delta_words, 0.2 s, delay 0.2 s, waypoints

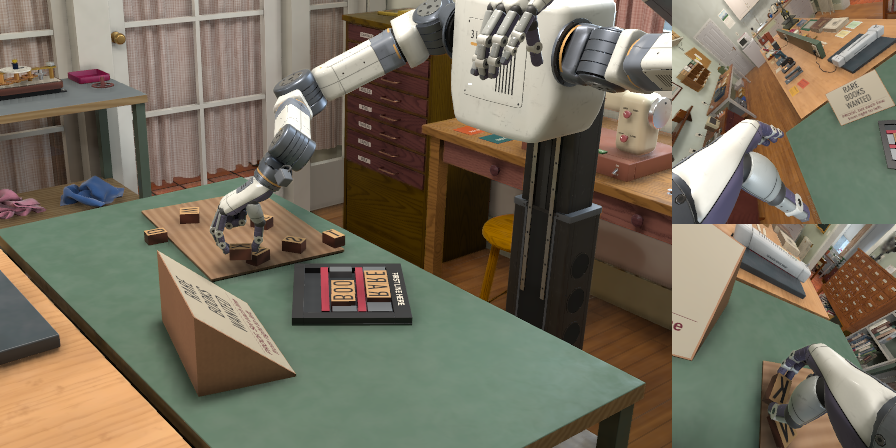R -183 682 1580, 0 100 0, -100 0 -8, 40, tips 15 19 125, 23 73 125, 6 74 125, -10 40 61, -22 40 55. L 245 244 1220, 0 100 0, 80 0 60, 96, tips 15 12 123, 21 -106 124, 4 -106 125, -13 -107 122, -28 -104 102. Base. Camera 744, 0 37 93, 100 -1 0

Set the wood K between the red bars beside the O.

R right 5 up 2 near 2 ccw 4 close 14t500506499i500497500m500497499r500501498l500500498 L down 1 B500500500
